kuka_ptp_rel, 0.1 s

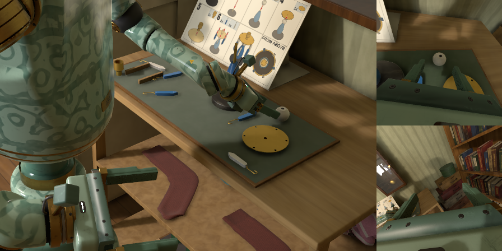R joints -52 46 41 125 -40 32 -86, 359 -391 1085, 87 49 -7, 46 -85 -25, 110. L joints 2 33 -26 93 -11 -65 -79, 464 399 789, 69 46 -56, 56 -83 0, 68. Torso joints 389. Base. Camera 513 -1008 1656, -15 81 -56, 98 21 4

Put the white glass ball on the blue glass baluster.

L: PTP_REL {A1 0.13, A2 -0.09, A3 -0.03, A4 -0.09, A5 0.02, A6 -0.03, A7 -0.06}
